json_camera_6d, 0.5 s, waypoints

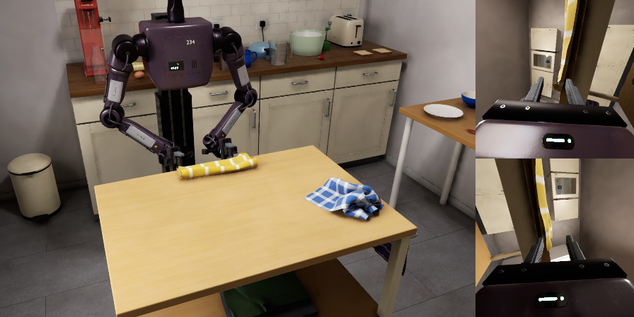R -222 13 1649, 43 6 -90, -14 -98 -13, 45. L -24 -24 1719, 27 9 -96, 14 98 13, 44. Base. Camera 1597, 0 -88 -47
{"right": {"position": [-0.222, 0.013, 1.649], "rotation": [0.894, -0.181, 0.409, -0.140, -0.982, -0.128], "gripper": 0.045}, "left": {"position": [-0.024, -0.024, 1.719], "rotation": [-0.954, 0.164, -0.251, 0.135, 0.983, 0.127], "gripper": 0.044}, "base": [0.000, 0.000, 0.000]}

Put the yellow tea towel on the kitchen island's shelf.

{"right": {"position": [-0.206, 0.034, 1.616], "rotation": [0.890, -0.181, 0.418, -0.139, -0.982, -0.129], "gripper": 0.045}, "left": {"position": [-0.007, -0.004, 1.687], "rotation": [-0.953, 0.172, -0.247, 0.145, 0.981, 0.127], "gripper": 0.044}, "base": [0.000, 0.000, 0.000]}
